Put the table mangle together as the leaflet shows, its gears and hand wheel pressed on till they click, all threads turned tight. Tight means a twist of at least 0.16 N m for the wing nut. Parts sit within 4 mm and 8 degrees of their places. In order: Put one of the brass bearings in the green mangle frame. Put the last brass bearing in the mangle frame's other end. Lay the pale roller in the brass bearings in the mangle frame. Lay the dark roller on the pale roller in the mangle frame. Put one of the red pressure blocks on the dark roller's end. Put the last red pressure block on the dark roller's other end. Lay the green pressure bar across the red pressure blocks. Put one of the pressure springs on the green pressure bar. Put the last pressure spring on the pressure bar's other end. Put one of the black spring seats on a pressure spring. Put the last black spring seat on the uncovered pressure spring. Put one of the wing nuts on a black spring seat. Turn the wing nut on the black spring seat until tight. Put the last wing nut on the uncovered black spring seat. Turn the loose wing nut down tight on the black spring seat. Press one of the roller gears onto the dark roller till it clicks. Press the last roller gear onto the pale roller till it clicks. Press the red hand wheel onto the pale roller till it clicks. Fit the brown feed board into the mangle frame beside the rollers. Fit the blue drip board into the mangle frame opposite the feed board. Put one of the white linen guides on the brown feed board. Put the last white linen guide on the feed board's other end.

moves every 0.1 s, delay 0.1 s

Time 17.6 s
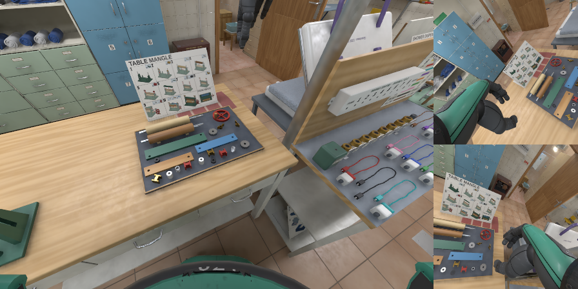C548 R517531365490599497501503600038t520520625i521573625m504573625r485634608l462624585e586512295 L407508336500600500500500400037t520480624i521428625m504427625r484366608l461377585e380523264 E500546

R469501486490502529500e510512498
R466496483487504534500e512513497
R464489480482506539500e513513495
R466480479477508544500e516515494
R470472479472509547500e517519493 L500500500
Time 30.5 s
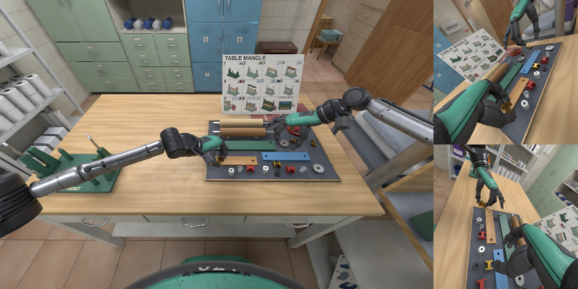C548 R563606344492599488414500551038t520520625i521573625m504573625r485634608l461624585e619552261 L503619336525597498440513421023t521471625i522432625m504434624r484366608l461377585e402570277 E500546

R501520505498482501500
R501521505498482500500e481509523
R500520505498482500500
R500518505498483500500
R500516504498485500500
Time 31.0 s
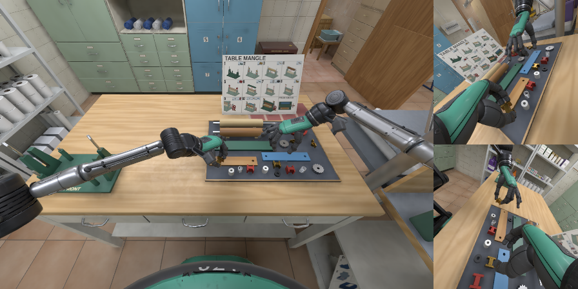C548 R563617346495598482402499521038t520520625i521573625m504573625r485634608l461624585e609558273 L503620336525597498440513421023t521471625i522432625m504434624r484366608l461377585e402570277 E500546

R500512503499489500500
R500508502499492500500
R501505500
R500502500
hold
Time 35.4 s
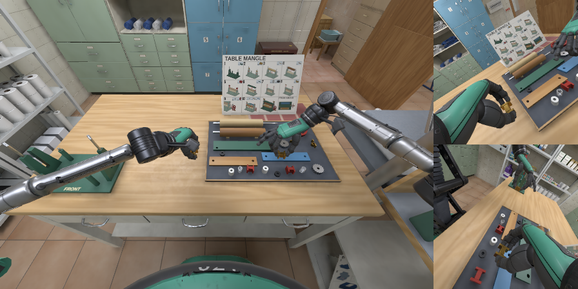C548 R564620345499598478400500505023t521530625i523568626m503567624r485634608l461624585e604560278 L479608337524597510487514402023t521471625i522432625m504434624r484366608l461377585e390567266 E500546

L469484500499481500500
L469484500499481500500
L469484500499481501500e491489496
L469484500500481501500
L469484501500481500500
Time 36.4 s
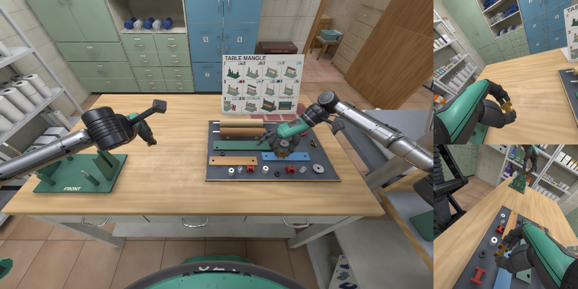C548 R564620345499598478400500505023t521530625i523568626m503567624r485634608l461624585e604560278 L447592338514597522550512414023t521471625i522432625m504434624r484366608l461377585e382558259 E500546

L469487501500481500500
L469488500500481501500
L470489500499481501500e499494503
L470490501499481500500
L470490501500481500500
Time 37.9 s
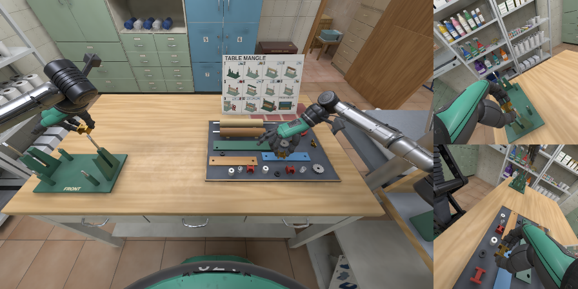C548 R564620345499598478400500505023t521530625i523568626m503567624r485634608l461624585e604560278 L400581341489597523599512497023t521471625i522432625m504434624r484366608l461377585e380549261 E500546

hold
hold
hold
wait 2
L496503498500503499500
L493508496500505497500
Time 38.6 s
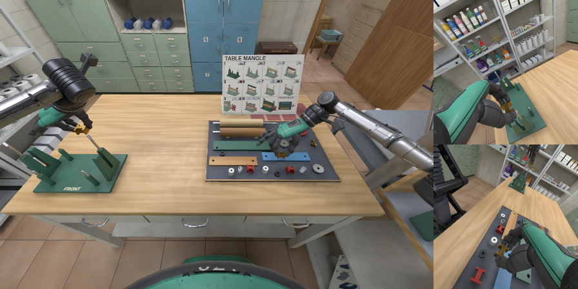C548 R564620345499598478400500505023t521530625i523568626m503567624r485634608l461624585e604560278 L398581341489597523599512499023t521471625i522432625m504434624r484366608l461377585e379547261 E500546

L492513495499506496500
L494518496500506497500
L497524497
L499528499
L500530500
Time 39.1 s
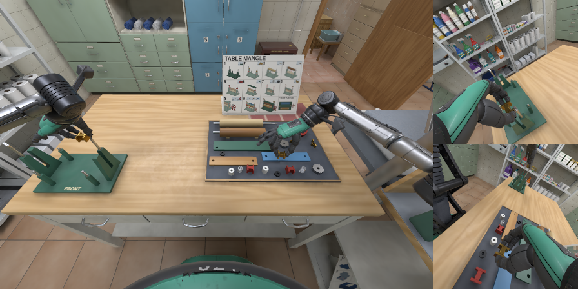C548 R564620345499598478400500505023t521530625i523568626m503567624r485634608l461624585e604560279 L396589339495597524599507490023t521471625i522432625m504434624r484366608l461377585e376545254 E500546

L500529500
L500525500
L500519500
L500510499
hold
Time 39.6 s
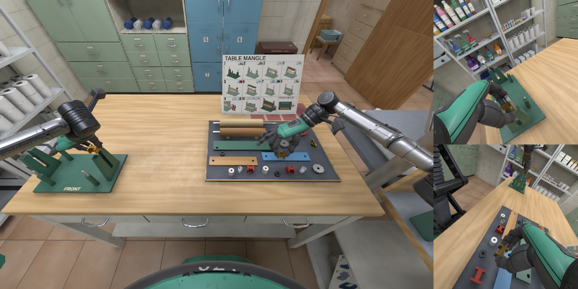C548 R564620345499598478400500505023t521530625i523568626m503567624r485634608l461624585e604560278 L396603339495597523599507490023t521471625i522432625m504434624r484366608l461377585e377549254 E500546

hold
L500500500
hold
L500501500
L501503499500501501500
L501506499
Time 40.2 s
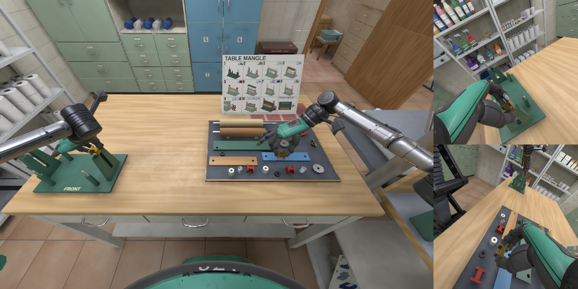C548 R564620345499598478400500505023t521530625i523568626m503567624r485634608l461624585e604560278 L396604339495597524599508490023t521471625i522432625m504434624r484366608l461377585e377549254 E500546

L501507499500500501500
L500505500
L500502500
hold
hold
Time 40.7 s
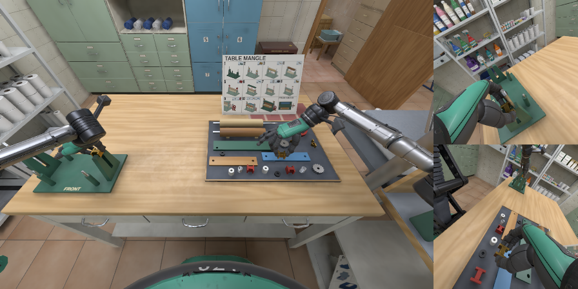C548 R564620345499598478400500505023t521530625i523568626m503567624r485634608l461624585e604560278 L396607339494597523599509490023t521471625i522432625m504434624r484366608l461377585e378550255 E500546

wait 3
L499499500
hold
hold
L500499499
hold
L500503499
L500511500
L500517500
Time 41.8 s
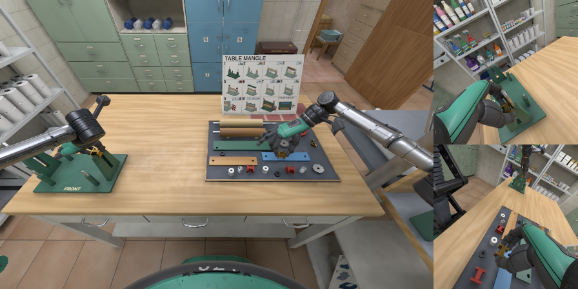C548 R564620345499598478400500505023t521530625i523568626m503567624r485634608l461624585e604560278 L396607338494597524599509490023t521471625i522432625m504434624r484366608l461377585e377550254 E500546

L500519500
L500520499
L500519499
L500519499e502504503
L500519499
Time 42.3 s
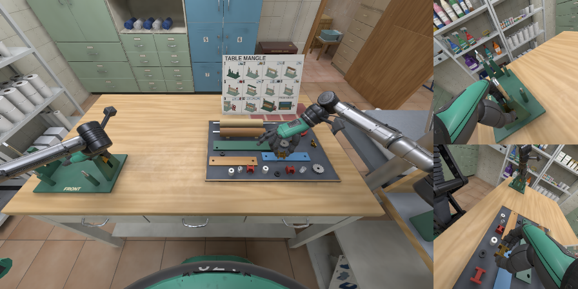C548 R564620345499598478400500505023t521530625i523568626m503567624r485634608l461624585e604560278 L396617338494597523599509489023t521471625i522432625m504434624r484366608l461377585e379554255 E500546

L500518500
L500516500
L500512499
hold
hold
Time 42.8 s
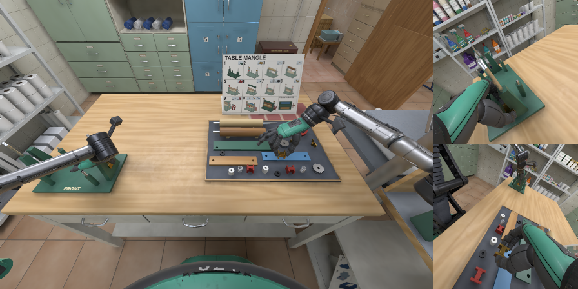C548 R564620345499598478400500505023t521530625i523568626m503567624r485634608l461624585e604560278 L396626338494597523599509489023t521471625i522432625m504434624r484366608l461377585e380556256 E500546

hold
Lt499505499i500496500m500496499
hold
hold
L500500500i500497500m500495501
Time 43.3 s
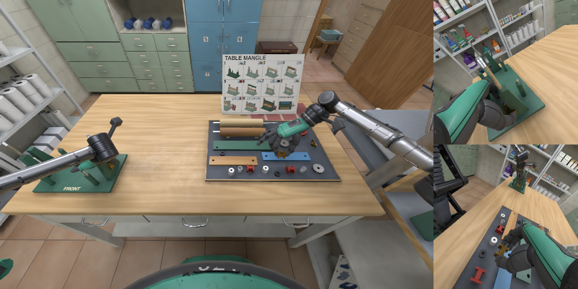C548 R564620345499598478400500505023t521530625i523568626m503567624r485634608l461624585e604560278 L396626338494597523599509489029t520474625i522429625m504431623r484366608l461377585e380556256 E500546

Lt499501500i499499500
Lm500498501
Lm500500501
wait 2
L500488499
L500475500
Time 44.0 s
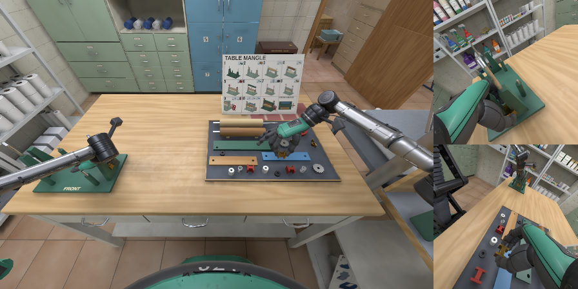C548 R564620345499598478400500505023t521530625i523568626m503567624r485634608l461624585e604560278 L395626338494597523599509489033t519476625i521428625m504427625r484366608l461377585e380556256 E500546

L500463500
L501458500
L500456500
L500455500
L500455500
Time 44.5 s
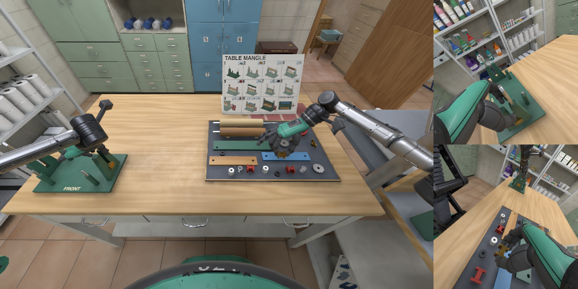C548 R564620345499598478400500505023t521530625i523568626m503567624r485634608l461624585e604560278 L396608338494597524599509490033t519476625i521428625m504427625r484366608l461377585e377550254 E500546

L500456500
L500458500e498486502
L500462500
L500470500
L500480499
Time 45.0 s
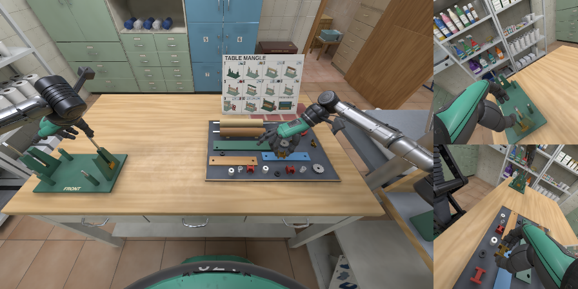C548 R564620345499598478400500505023t521530625i523568626m503567624r485634608l461624585e604560278 L396586339494597524599509490033t519476625i521428625m504427625r484366608l461377585e376544254 E500546

L500489500
hold
hold
hold
hold
R488494498
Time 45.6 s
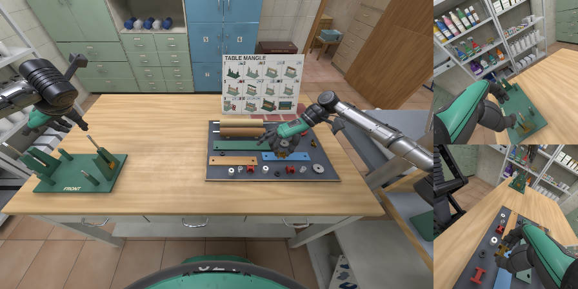C548 R564620345499598478400500505023t521530625i523568626m503567624r485634608l461624585e604560278 L396580339494597524599509490033t519476625i521428625m504427625r484366608l461377585e376543255 E500546

R474488497
R461483496
R454480495499499500500
R450479495e491497510
R449479495e489496512
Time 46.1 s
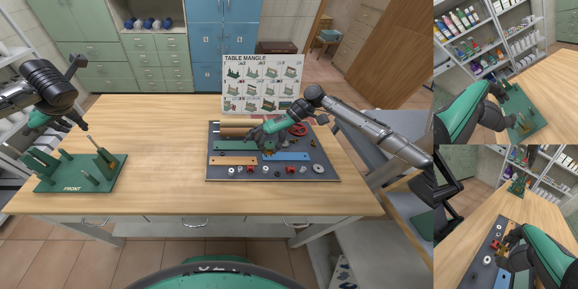C548 R547613344499597477400500504023t521530625i523568626m503567624r485634608l461624585e602560280 L396580339494597524599509490033t519476625i521428625m504427625r484366608l461377585e376543255 E500546

R450478495
R450478494
R449478494
R449478495
R449479495
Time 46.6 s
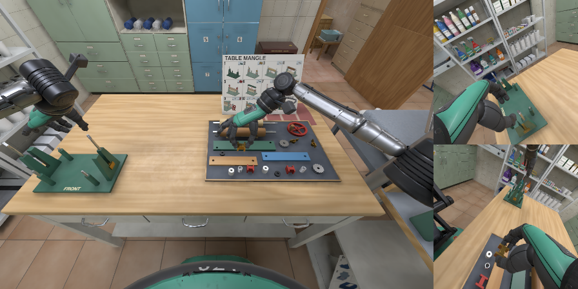C548 R523603341499597477400500504023t521530625i523568626m503567624r485634608l461624585e594559287 L396580339494597524599509490033t519476625i521428625m504427625r484366608l461377585e376543255 E500546

R450479495e475493517
R450479494500499500500e472491517
R450478494e469491517
R449479494e467491515
R450479495500500501500e466490514
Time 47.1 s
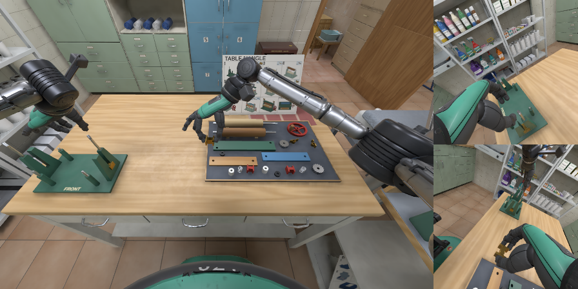C548 R493591339500597477400501503023t521530625i523568626m503567624r485634608l461624585e580556296 L396581339494597524599509490033t519476625i521428625m504427625r484366608l461377585e376543255 E500546

R454480495
R460483495
R469486497500500500500
R478490498
R489494499
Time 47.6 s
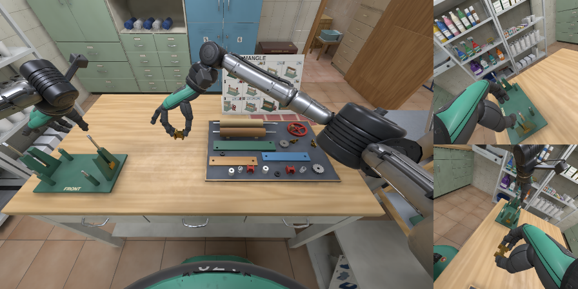C548 R474583337500597476400500503023t521530625i523568626m503567624r485634608l461624585e563551301 L396581339494597524599509490033t519476625i521428625m504427625r484366608l461377585e376543255 E500546

hold
hold
hold
hold
R500500499
hold
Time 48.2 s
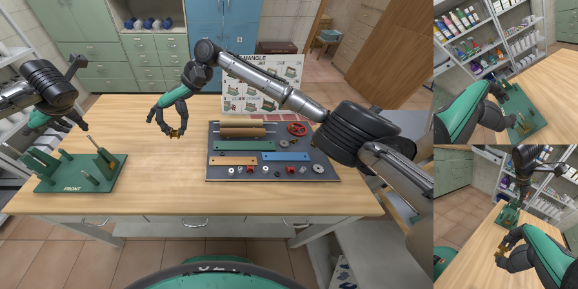C548 R471581337499597477400500503023t521530625i523568626m503567624r485634608l461624585e561550302 L396581339494597524599509490033t519476625i521428625m504427625r484366608l461377585e376543255 E500546

hold
R500500500
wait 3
B500503500
B500508500
B500513500
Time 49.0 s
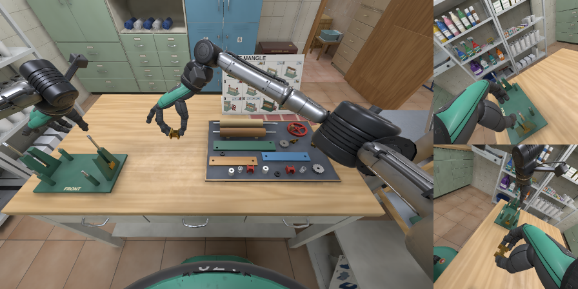C548 R470582337499597477400500503023t521530625i523568626m503567624r485634608l461624585e560550302 L396581339494597524599509490033t519476625i521428625m504427625r484366608l461377585e376543255 E500546

B500518500
B500524500
B500529500
B500533500
B500538500
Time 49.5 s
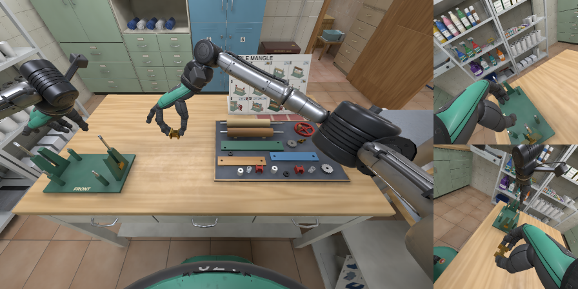C548 R470582337499597477400500503023t521530625i523568626m503567624r485634608l461624585e560550302 L396581339494597524599509490033t519476625i521428625m504427625r484366608l461377585e376543255 E500546

B501542501
B501546501
B500549500
B500553500
B500555500
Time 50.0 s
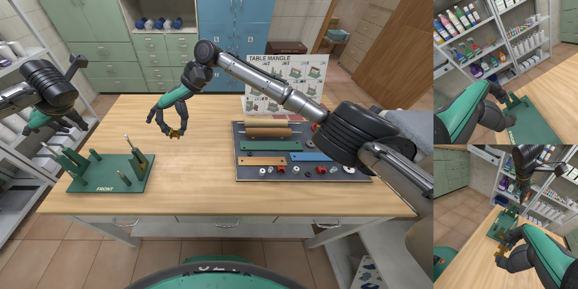C548 R470582337499597476400500503023t521530625i523568626m503567624r485634608l461624585e561550302 L396581339494597524599509490033t519476625i521428625m504427625r484366608l461377585e376543255 E500546

B500557500
B500559500
B501560500
B501560500
B500560500
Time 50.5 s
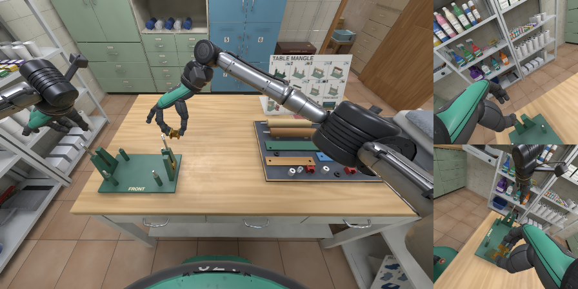C548 R470582337499597477400500503023t521530625i523568626m503567624r485634608l461624585e561550302 L396581339494597524599509490033t519476625i521428625m504427625r484366608l461377585e376543255 E500546

B500560500
B500559500
B500558501
B500556501
B501553500
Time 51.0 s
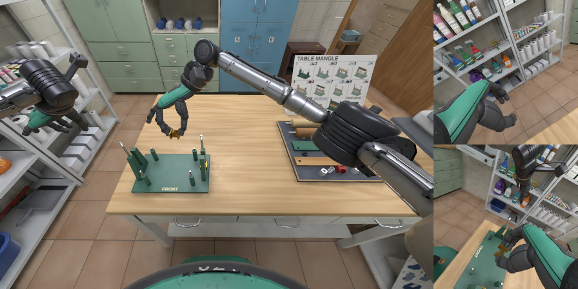C548 R470582337499597477400500503023t521530625i523568626m503567624r485634608l461624585e561550302 L396581339494597524599509490033t519476625i521428625m504427625r484366608l461377585e376543255 E500546

B501549500
B500546500
B500543500
B500539500
B500534500
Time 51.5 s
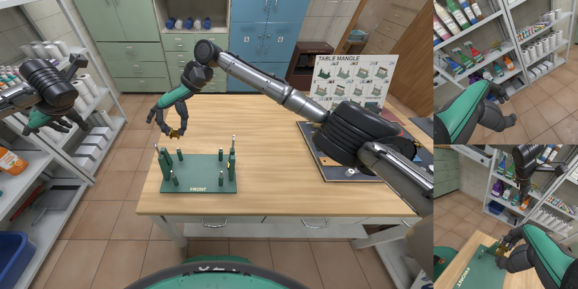C548 R471582337500597476400500503023t521530625i523568626m503567624r485634608l461624585e559550302 L396581339494597523599509490033t519476625i521428625m504427625r484366608l461377585e374543255 E500546

B500529500
B500524500
B500519500
B500514500
B500508500
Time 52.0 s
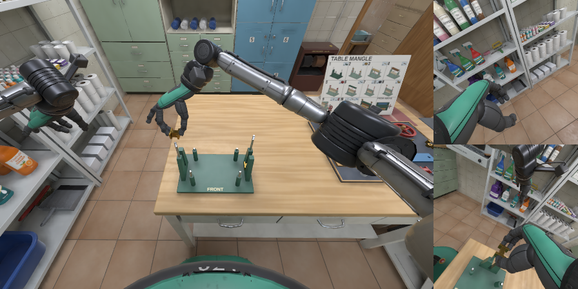C548 R471582337500597477400500503023t521530625i523568626m503567624r485634608l461624585e561550302 L396581339494597524599509490033t519476625i521428625m504427625r484366608l461377585e376543255 E500546

hold
hold
R504503504499497501500
R504508508498495501500
R502515507497494501500
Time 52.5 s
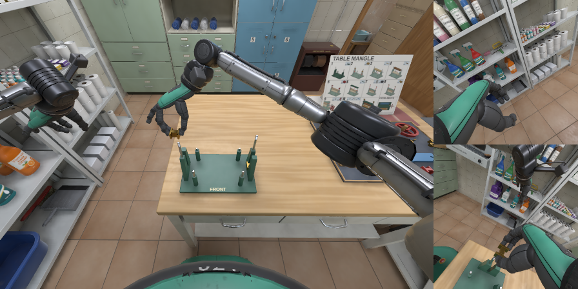C548 R471582338499597476400500501023t521530625i523568626m503567624r485634608l461624585e560550302 L396581339494597524599509490033t519476625i521428625m504427625r484366608l461377585e376543255 E500546

R501520506498496500500
R501525503499498500500
R501528501
R501530500
R500528500
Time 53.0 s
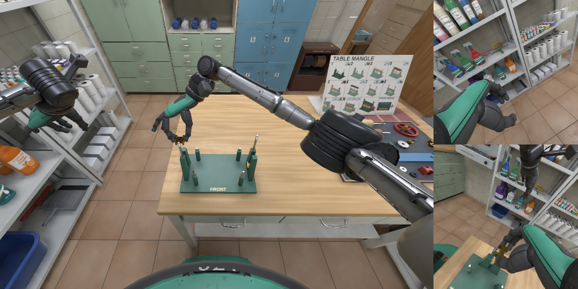C548 R472593340500596473400499495023t521530625i523568626m503567624r485634608l461624585e556554301 L396581339494597524599509490033t519476625i521428625m504427625r484366608l461377585e376543255 E500546

R499524500
R499518500
R500510500
hold
hold
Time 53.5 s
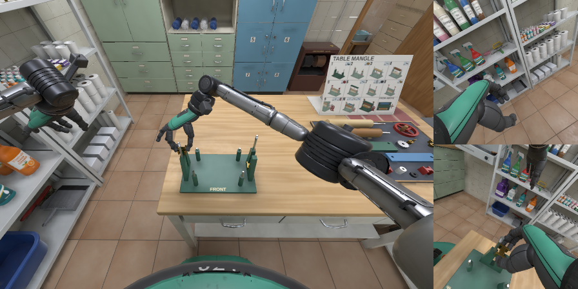C548 R472605340500596473400499495023t521530625i523568626m503567624r485634608l461624585e555559299 L396581339494597524599509490033t519476625i521428625m504427625r484366608l461377585e376543255 E500546

hold
R500500500500499499500
R499502500500498498500
R499503500
R500504500500499499500
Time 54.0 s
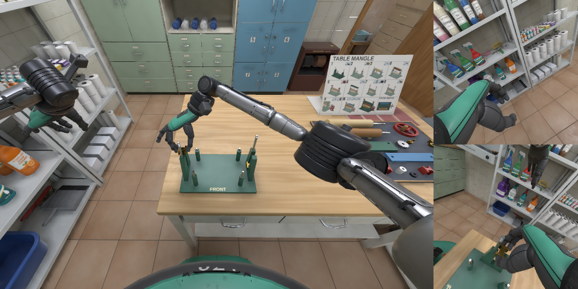C548 R472605340502596473400500494023t521530625i523568626m503567624r485634608l461624585e554559299 L396581339494597524599509490033t519476625i521428625m504427625r484366608l461377585e376543255 E500546

R500505499
R500505499
R500503500
hold
hold
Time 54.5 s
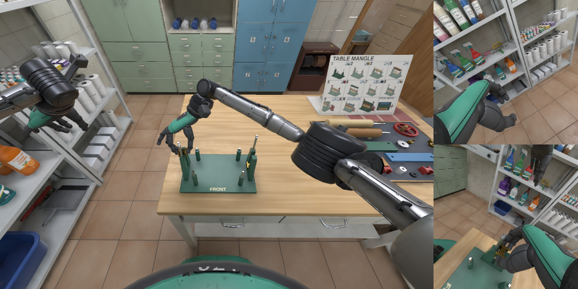C548 R472608340503596473400501493023t521530625i523568626m503567624r485634608l461624585e553559299 L396581339494597524599509490033t519476625i521428625m504427625r484366608l461377585e376543255 E500546

R500507500
R500515500
R500520500
R500519500e497504498
R500519500e496503498
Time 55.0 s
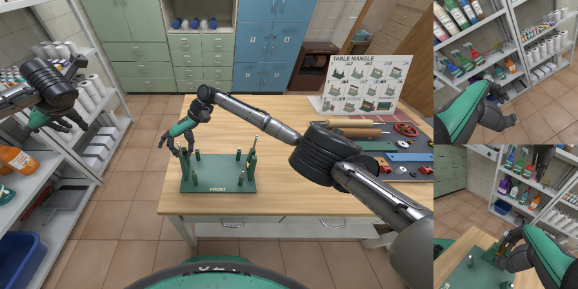C548 R472613340503596473400501493023t521530625i523568626m503567624r485634608l461624585e551561298 L396581339494597524599509490033t519476625i521428625m504427625r484366608l461377585e376543255 E500546

R500519500e495505497
R500519500e494506497
R500519500e494506497
R500517500e493505497
R500515500e494504497
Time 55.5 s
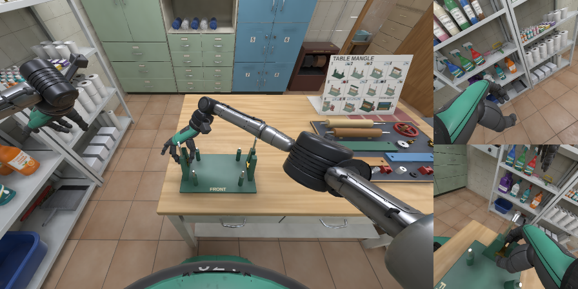C548 R472623340503596473400501493023t521530625i523568626m503566624r485634608l461624585e549563297 L396581339494597524599509490033t519476625i521428625m504427625r484366608l461377585e376543255 E500546

R500508500
R500503500
hold
hold
Rt498494500i500505500m500504500
Rt498495499i500504500m500504499
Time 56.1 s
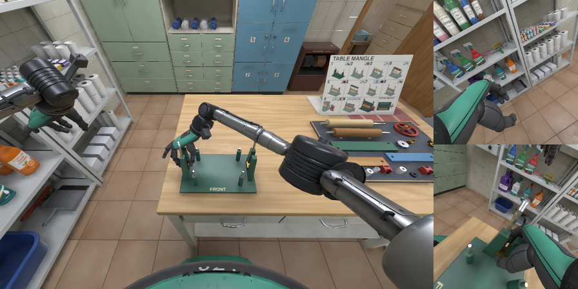C548 R471628340503596473400501493023t521530625i523568626m503566624r485634608l461624585e547565296 L396581339494597524599509490033t519476625i521428625m504427625r484366608l461377585e376543255 E500546

hold
Rt499497500i500503500m500505500
Ri499501500m500503501
Rt500499500
Rm501500502
Ri499500500
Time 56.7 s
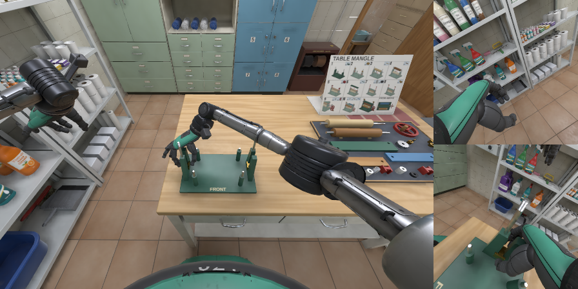C548 R471628340503596473400501493034t519524624i522573626m504573625r485634608l461624585e547565296 L396581339494597524599509490033t519476625i521428625m504427625r484366608l461377585e376543255 E500546

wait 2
R501488500
R501475500
R501463500
R500458499
R500455499
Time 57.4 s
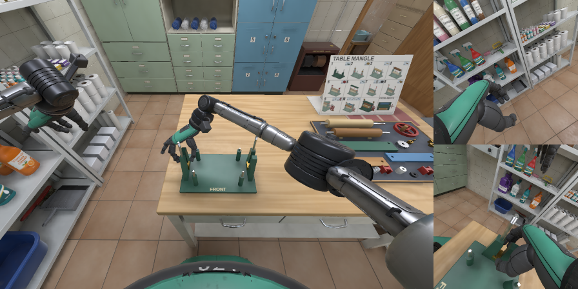C548 R472619340503596473400501493034t520524624i521573626m504573626r485634608l461624585e550562297 L396581339494597524599509490033t519476625i521428625m504427625r484366608l461377585e376543255 E500546

R500454500e508482508
R501454500e507480508
R501455499e505481507
R500457499e502482505
R500462500e500484505
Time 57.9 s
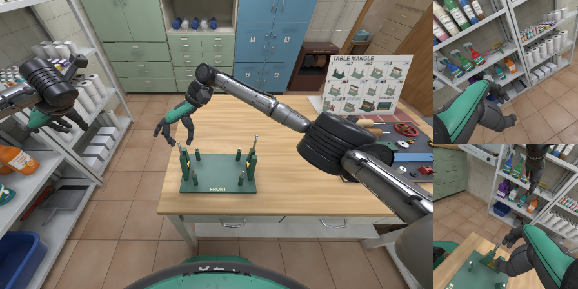C548 R472595340503596473400501493034t520524624i521573626m504573626r485634608l461624585e555554301 L396581339494597524599509490033t519476625i521428625m504427625r484366608l461377585e376543255 E500546

R500469500e499487504
R500479499e499491503
R500488500
hold
hold
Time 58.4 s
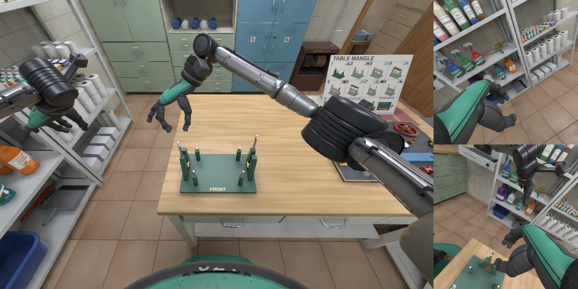C548 R472581340503596473400501493034t520524624i521573626m504573626r485634608l461624585e555547303 L396581339494597524599509490033t519476625i521428625m504427625r484366608l461377585e376543255 E500546

hold
Lt500501501i500498501
Lt499509501i500490502m500495501r500509506l501502502
Lt497521501i501479501m501484502r501544513l503518514
Lt497529499i502475499m502474501r504583491l512561515
Lt497527498i502478498m502473500r506580456l516579485
Lt498518497i502487498m501481498r505547449l512561461
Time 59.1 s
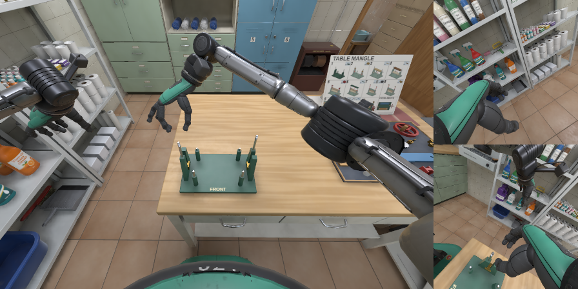C548 R472581340503596473400501493034t520524624i521573626m504573626r485634608l461624585e555548303 L396581339494597524599509490069t517494626i522408627m505412627r485413620l466400601e376543255 E500546

Lr502512468l506525460
Li500498499l501504482
Lr500500495l501500495
Lr500499496l500500498
hold
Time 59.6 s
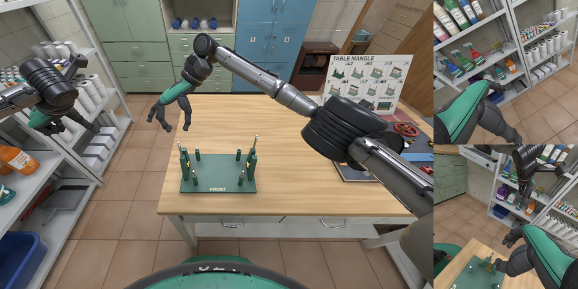C548 R472581340503596473400501493034t520524624i521573626m504573626r485634608l461624585e555548303 L396581339494597524599509490096t515512623i523397625m506394625r490460569l479461561e376543255 E500546

Lr500500499
R500499500
Re500502501 Le500502500
hold
Re501504502 Le500504501
L500498500
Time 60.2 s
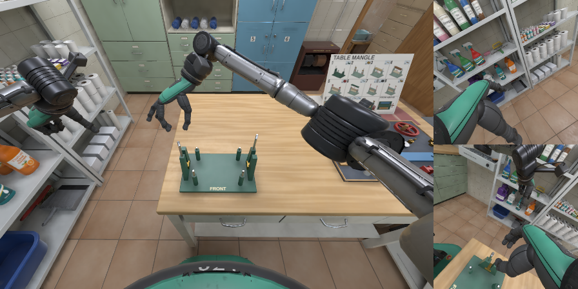C549 R472580340503596473400501493034t520524624i521573626m504573626r485634608l461624585e555547303 L396580338494597524599509490096t515512623i523398626m506393625r490460566l478461559e376543255 E500546

Re501504502 Le500505501
hold
R500500499e501505502 Le500506501
Re501505502
hold
